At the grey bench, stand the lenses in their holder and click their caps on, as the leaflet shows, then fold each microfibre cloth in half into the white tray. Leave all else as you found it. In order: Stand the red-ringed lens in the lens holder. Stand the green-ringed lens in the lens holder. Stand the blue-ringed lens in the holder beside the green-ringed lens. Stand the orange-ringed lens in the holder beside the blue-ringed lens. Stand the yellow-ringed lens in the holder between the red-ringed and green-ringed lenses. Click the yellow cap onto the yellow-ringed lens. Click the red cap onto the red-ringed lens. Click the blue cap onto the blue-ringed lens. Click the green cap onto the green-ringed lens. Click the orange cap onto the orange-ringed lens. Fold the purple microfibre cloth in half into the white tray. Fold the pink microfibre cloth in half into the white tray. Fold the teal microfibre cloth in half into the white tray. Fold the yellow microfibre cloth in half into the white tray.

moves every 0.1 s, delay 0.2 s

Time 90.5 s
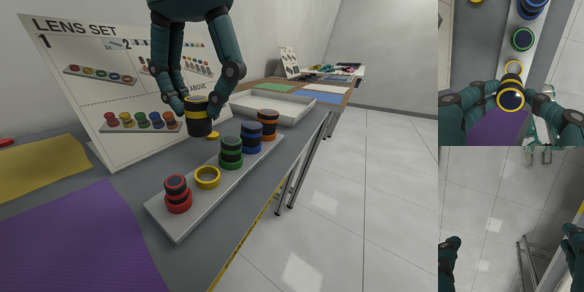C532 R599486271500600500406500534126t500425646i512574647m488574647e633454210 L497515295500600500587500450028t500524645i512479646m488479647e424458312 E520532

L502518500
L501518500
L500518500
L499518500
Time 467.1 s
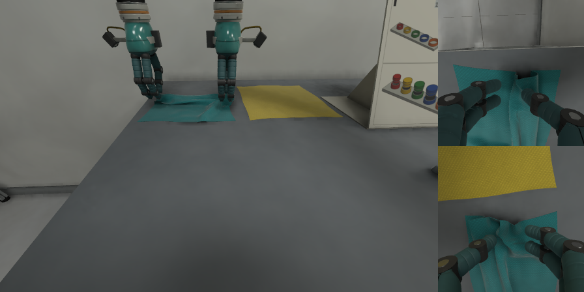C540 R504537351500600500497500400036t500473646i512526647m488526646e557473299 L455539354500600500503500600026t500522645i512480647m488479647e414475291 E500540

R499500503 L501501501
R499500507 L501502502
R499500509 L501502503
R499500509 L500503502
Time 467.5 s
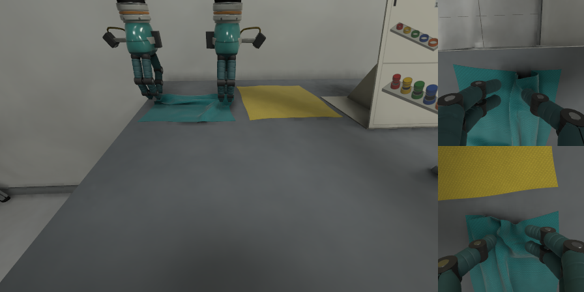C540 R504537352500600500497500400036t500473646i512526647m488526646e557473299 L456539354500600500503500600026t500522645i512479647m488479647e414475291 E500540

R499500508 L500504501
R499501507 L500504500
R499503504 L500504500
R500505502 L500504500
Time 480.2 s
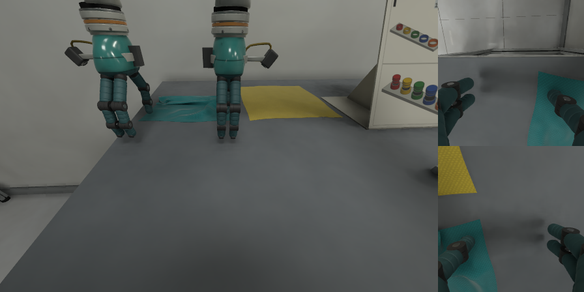C540 R504545322500600491497491400094t500444645i512555647m488556647e571482294 L455546322500600491503509600095t500557646i512444647m488445647e396481282 E500540

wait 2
R500501500 L500501500
R500503500 L500503500
R500504500 L500504500
R500504500 L500504500
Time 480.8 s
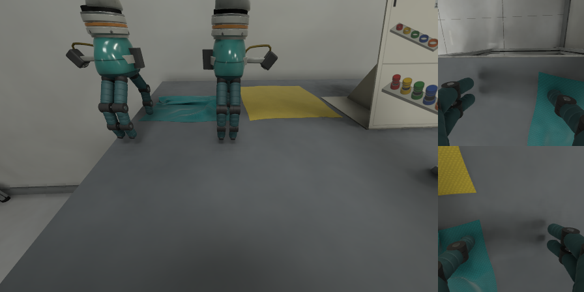C540 R504545322500600491497491400094t500444645i512555647m488556647e571482294 L455547322500600491503509600095t500557646i512444647m488445647e396481282 E500540

R500503500 L500503500
R500503500 L500503500
R500502500 L500502500
hold
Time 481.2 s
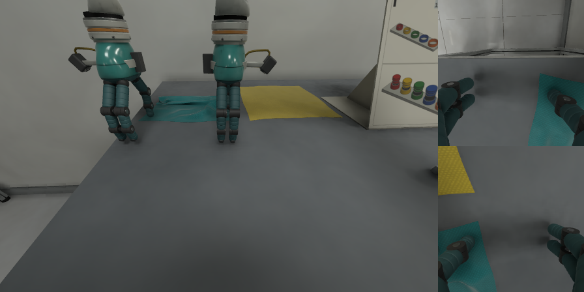C540 R504547322500600491497491400094t500444645i512555647m488556647e571483294 L455548322500600491503509600095t500557646i512444647m488445647e396482282 E500540

L500501500
hold
Rt500499500
R500502495 L500501495
R500502488 L500501488
R500501479 L500501480t500499500
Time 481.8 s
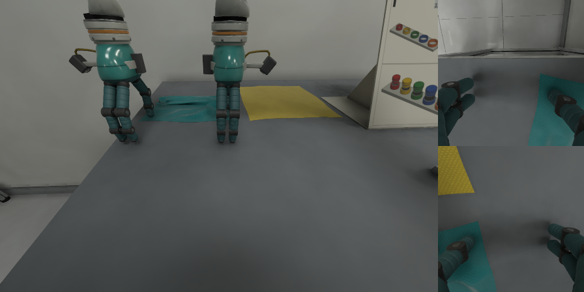C540 R504547322500600492497492400095t500443645i512555647m488556647e571483294 L455548322500600492503508600096t500557646i512444647m488445647e395482282 E500540

R500501472t500504501 L500501474t500498500
R500501469 L500501470t500497500
R500501468t500505501 L499501469t500496500
R500501467t500505501 L500501469
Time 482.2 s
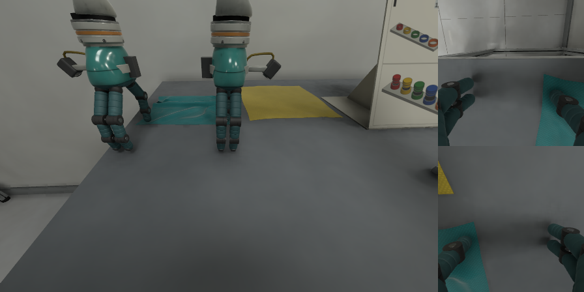C540 R504547315500600492497492400098t500440645i512555647m488556647e574484293 L455549314500600492503508600098t500559645i512444647m488445647e392482279 E500540

R500501467498500500500t500506501 L500501469t500495501
R501502467e506502498 L500501469
R501502467 L500501469t500495501
R500502469t500506501 L500501471
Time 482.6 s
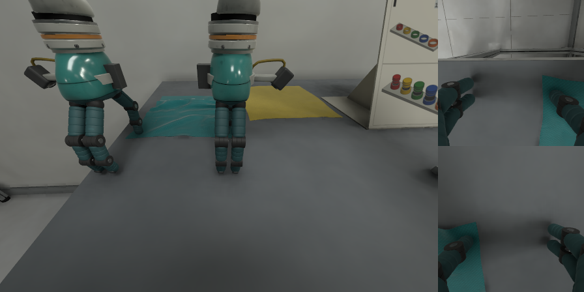C540 R504547301500600493497493400096t500442645i512555647m488556647e577486292 L455549301500600492503508600097t500558645i512444647m488445647e387483275 E500540

R500502472 L499501474t500495501
R500501478 L500501480
R500501484t500507500 L500501486
R500502491
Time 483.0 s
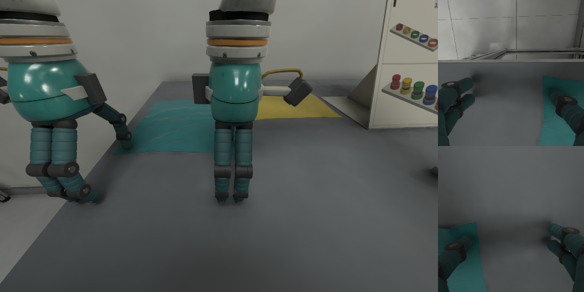C540 R504547289500600493497493400096t500442646i512555647m488556647e579487291 L455548289500600492503508600096t500558645i512444647m488445647e383483271 E500540

L500502498t500495500
L500502499
hold
Rt500503501
Lt500496501
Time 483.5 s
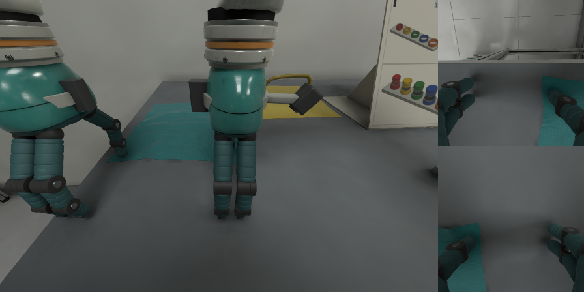C540 R504547285500600493497493400093t500445645i512555647m488556647e579487291 L455548285500600492503508600095t500556645i512444647m488445647e383483270 E500540

R500499498t500502501 L500499499
R500496498 L500496499
R500494499t500501500 L500494501
R500494500t500498500 L500493501t500502500
R500496500t500497500 L500496501t500503500
Lt500503499
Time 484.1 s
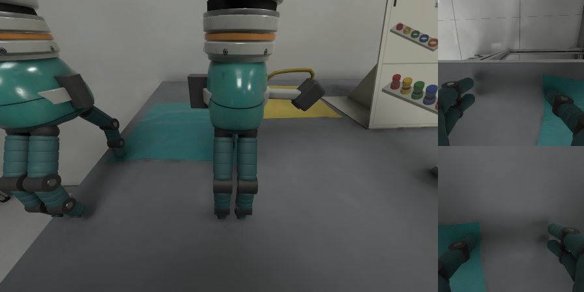C540 R504545285500600492497492400092t500447646i512555647m488556647e579486292 L455546285500600491503509600091t500553646i512444647m488445647e382482271 E500540

hold
hold
R500496505t500505500i500496500m500496500 L500496505t500495500i500505500m500504500
R500493511 L500492510
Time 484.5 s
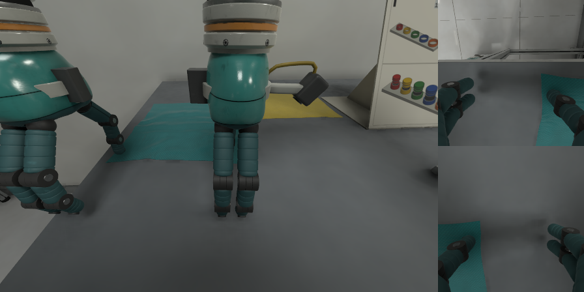C540 R504545285500600492497492400094t500444646i512555647m488556647e579486292 L455546285500600491503509600094t500556645i512444647m488445647e382482271 E500540

R500493514i500496500m500496500 L500493513i500505500m500504500
R501496516i500496500m500496500 L501496516501499500500t500498500i500504500m500505500
R501498523501499500500i500496500m500496500 L501498521
R501499528502499500500t500501500 L501499526501500500500t500498500
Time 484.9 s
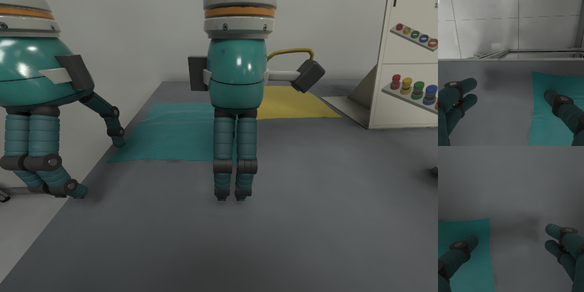C540 R504542289500600491497491400086t500449646i512551647m488552647e579484292 L455543289500600491503509600085t500551645i512449647m488448647e384480272 E500540

R501500530502499500500t500498500i500500499m500500499 L501500530502499500500t500500501i500502500
R501501531502499500500t500503500i500497500m500497500 L501500531t500494500i500506500m500505500e509497509
R502501531502499500500t500502499i500499500m500499500 L501500531502499500500t500499500i500502500m500502500
R502500532t500505499i500496500m500496500 L501500531t500494500i500505500m500505500
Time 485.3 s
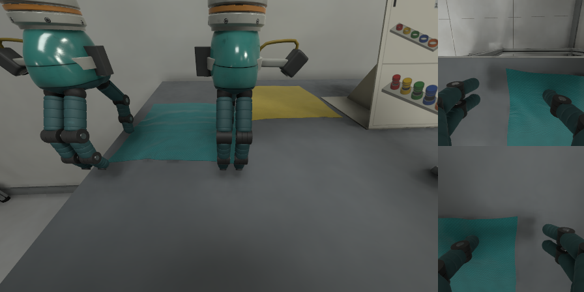C540 R504542300500600493498493400083t500449646i512548647m488549647e578482293 L455543300500600493502507600082t500550646i512451647m488452647e386480275 E500540

R501500532502499500500t500501499i500501500m500501500 L501501530502499500500t500502500i500497500m500498500
R501500531m500501500 L501501530502499500500i500497500
R501501530502499500500 L501501529502499500500
R502501528503500500500 L501500526
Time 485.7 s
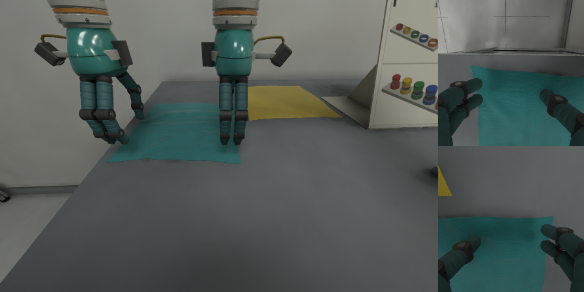C540 R505542316500600495500495400077t500452645i512547647m488547646e575480294 L456543315500600495500505600076t500547646i512454647m488455647e392480280 E500540

R501501521 L501501520502500500500
R500502515501499500500 L501503514
R500504509501499500500 L500504509
R501506505 L500505505
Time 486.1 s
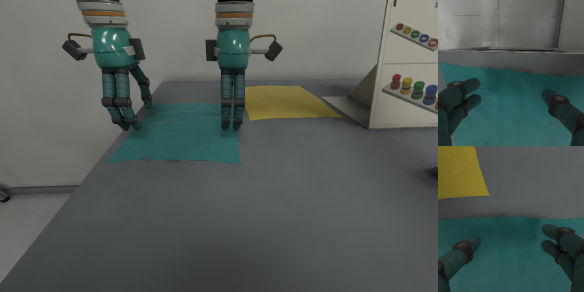C540 R505542326500600497500497400079t500451645i512548647m488548647e572480294 L456544325500600497500503600080t500549646i512452647m488453647e396480283 E500540

R500507502 L500507502
R500507500 L500507500
L500504500
hold
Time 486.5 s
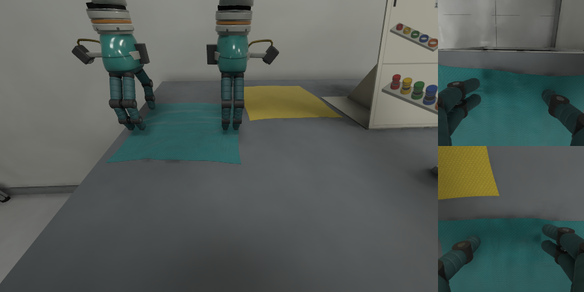C540 R506544328500600498501498400079t500451645i512548647m488548647e572481294 L456546327500600498500502600080t500549646i512452647m488453647e397481283 E500540

R500500500
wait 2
R499501499 L500501499
R498502498 L500502499
R498502497 L500503499
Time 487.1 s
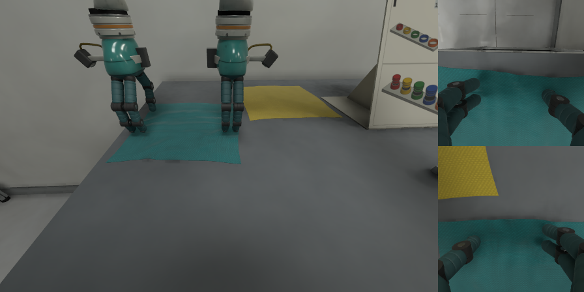C540 R506546328500600498501498400079t500451645i512548647m488548647e572482294 L456547327500600498500502600080t500549646i512452647m488453647e397482283 E500540

R498502497 L500504499
R498502498 L500503499
R499503498 L500503500
R500503499 L500503500
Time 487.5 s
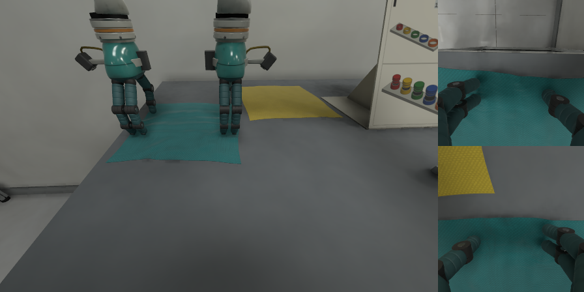C540 R505546327500600498501498400079t500451645i512548647m488548647e571482294 L456548327500600498500502600080t500549646i512452647m488453647e397482283 E500540

R500504500 L500503500
R500504500 L500503500
R500503500 L499503500
R500503500
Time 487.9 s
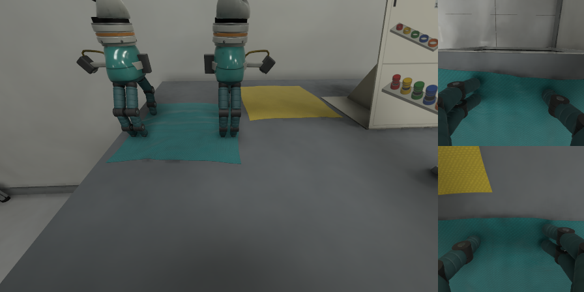C540 R504548327500600498501498400079t500451645i512548646m488548647e571483294 L456549327500600498500502600080t500549646i512452647m488453647e397483283 E500540

hold
hold
Rt500505500i500494500m500495500 Lt500494500i500505500m500505500
hold
Rm500495500 Li500505500
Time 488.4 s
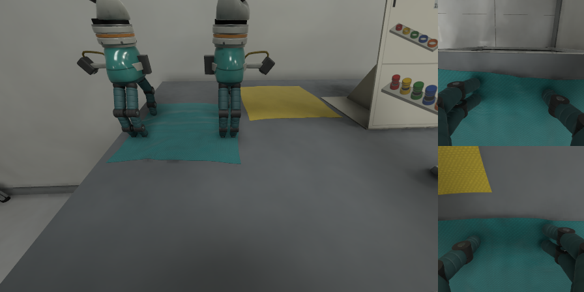C540 R504548327500600497501497400079t500451645i512548646m488548646e571483294 L456550327500600498500502600080t500549646i512452647m488453647e397483283 E500540

Rt500503500i500494500m500494500 Li500505500m500505500
Rt500505500 Li500505500m500505500
Lt500501500i500505500m500505500
Rt500505501i500494501m500494501 Lt500501500i500505500m500505500
Rt500505501 Li500505500m500505500
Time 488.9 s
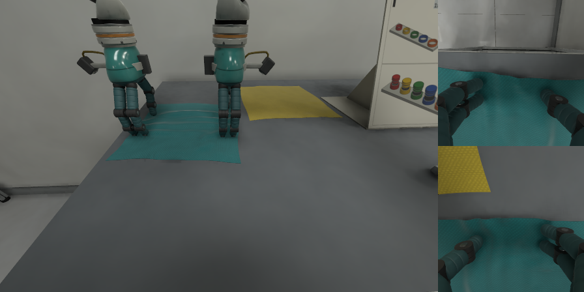C540 R504548326500600497501497400073t500455645i512545646m488545646e571483294 L456550327500600498500502600074t500547645i512456646m488457647e397483283 E500540

Rt500505500 Li500505500m500505500
Ri500499500m500495500 Li500505500m500505500
Rt500505500 Li500505500m500505500
Rt500505500 Li500505500m500505500
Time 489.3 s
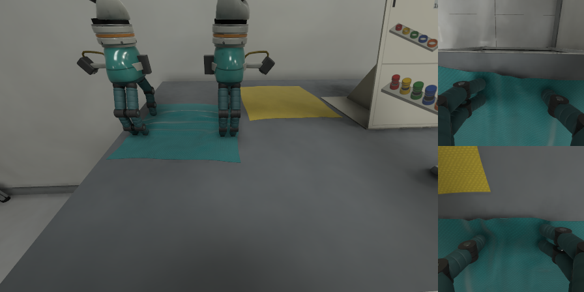C540 R504548327500600497501497400068t500459646i512544647m488544647e571483294 L456550327500600498500502600072t500548645i512460646m488459647e397483283 E500540

Rt500505500 Li500505500m500505500
Rt500505500m500495500 Li500505500m500505500
Rt500505500i500499500 Li500505500m500505500
Rt500505500 Li500499500m500505500
Rt500505500 Li500499500m500505500
Rt500505500m500499500 Lm500505500
Rt500506500i500499500
hold
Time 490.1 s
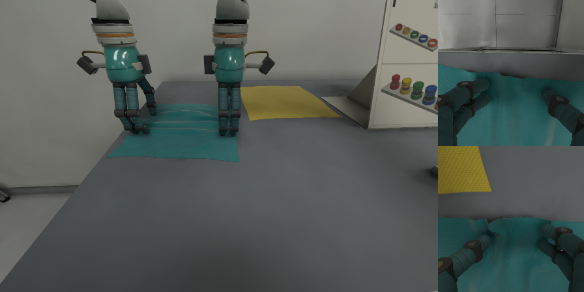C540 R504548327500600498501498400061t500466646i512545646m488544647e571483294 L456549327500600498500502600068t500548645i512463647m488464647e397483283 E500540

Rt500506499m500499500
Rt500506499i500499500 Lm500506500
Rt500506499m500499500
Rt500505500 Lm500501500
Rt500505500 Lt500495500i500503500m500503499
L500503501t500492500i500505500m500506499
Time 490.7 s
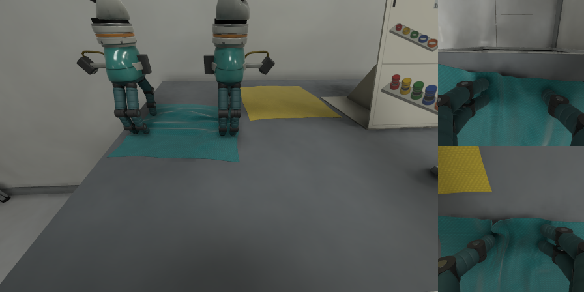C540 R504548327500600498501498400056t500471645i512545646m488544646e571483294 L456549327500600498500502600068t500548645i512463647m488464647e397483283 E500540

Rt500505500 Lt500490500i500507499m500508499
Rt500506500 Lt500490500i500508499
Lt500491499i500509499m500506499
Rt500507499 Lt500490499i500507499m500506499
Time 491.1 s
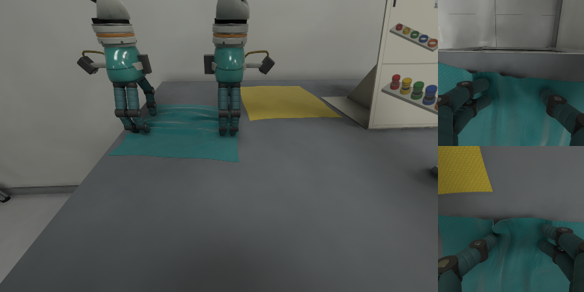C540 R504548327500600498501498400054t500473646i512545646m488544647e571483294 L456549327500600498500502600061t500544645i512464647m488468646e397483283 E500540

Rt500507499 Lt500491499i500506499m500506499
Lt500491500i500505500m500506500
Rt500506499 Lt500492500i500505500m500505500
Rt500506499 Lt500492499i500504500m500505500
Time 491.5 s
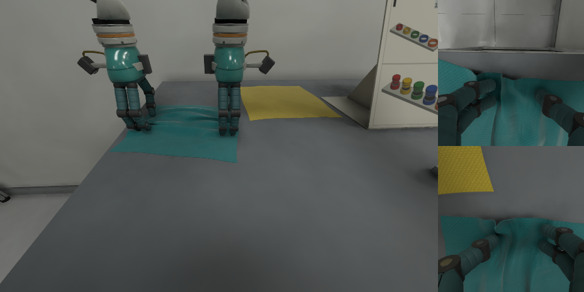C540 R504548327500600499501499400050t500477646i512545646m488543646e571483294 L456550327500600499500501600046t500537645i512474645m488475645e397483283 E500540

Lt500492499i500505500m500505500
Rt500505500 Lt500492499i500504500m500505500
Rt500505500 Lt500493499i500504499m500505499
Rt500505500m500501500 Lt500494499i500504499m500506499
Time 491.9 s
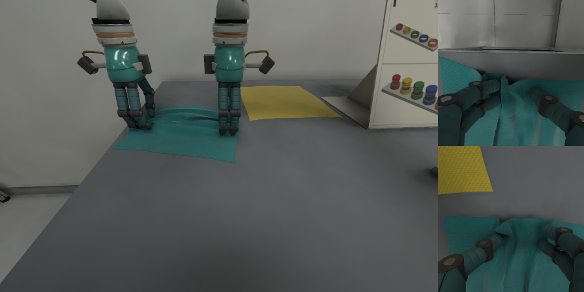C540 R504548327500600498501498400045t500482645i512545646m488543646e571483294 L456550327500600499500501600035t500531644i512479645m488479645e397483282 E500540

Rt500506500 Lt500495499i500504499m500506499
Li500504500
Rt500507499 Lt500497500m500505500
Rt500508499 Lt500497500i500503500m500504500
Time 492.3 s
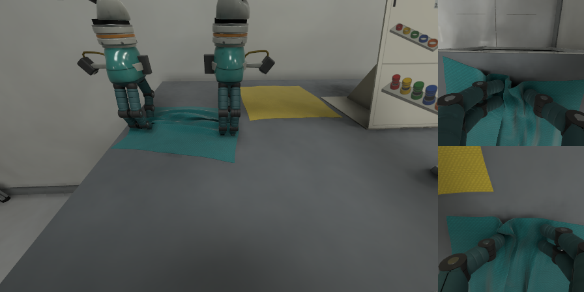C540 R504548327500600499501499400043t500483646i512545646m488543646e571483294 L456550327500600498500502600025t500525644i512483644m488483645e397483283 E500540

Li500503500m500504500
Rt500507499 Lt500497500i500503500m500505500
Rt500507499 Lt500497500i500503500
Rt500507499 Lt500497500i500503500m500505499
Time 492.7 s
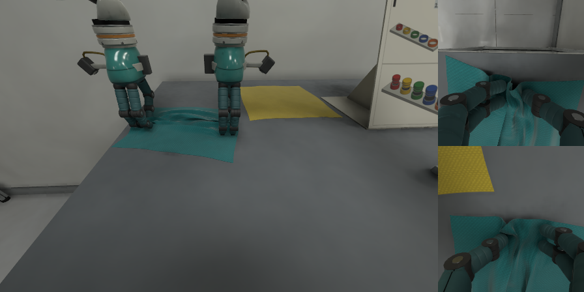C540 R504548327500600499501499400039t500488646i512544646m488544646e571483294 L456550327500600498500502600019t500522643i512487645m488486645e397483283 E500540

Rt500506499 Lt500497500i500503500m500506499
Rt500507499 Lt500497500i500503500m500506499
Rt500507499
Rt500504498i500497500m500497500 Lt500497499i500503499m500504499
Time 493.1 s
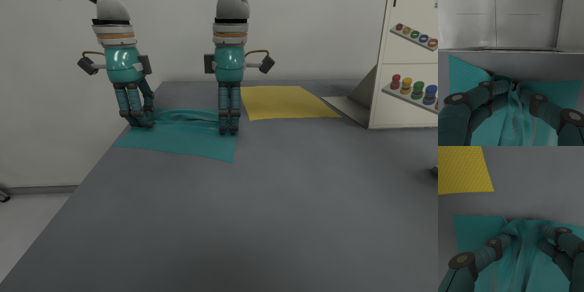C540 R504548327500600499501499400035t500492646i512544646m488544646e571483294 L456550327500600498500502600012t500519643i512490645m488489645e397483283 E500540

Rt500506496i500493500m500494500 Lt500497499m500504499
Rt500508496i500491500m500492500 Li500502500
Rm500493500
Lt500497500m500503500
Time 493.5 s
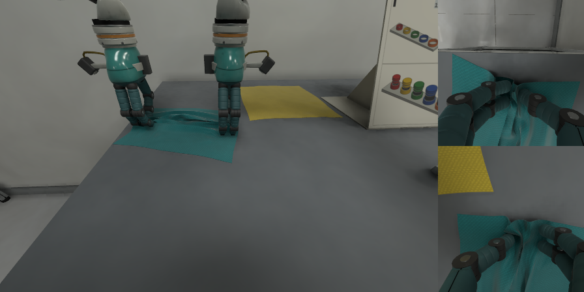C540 R504548327500600498501498400026t500498644i512542646m488541646e571483294 L456550327500600498500502600007t500517643i512493644m488492645e397483282 E500540

Rt500503499i500494500m500494500 Li500502500
Lm500503500
Ri500493500 Lt500497500i500502500m500504499
Rt500502500m500495500 Li500502500m500505499
Lt500497499
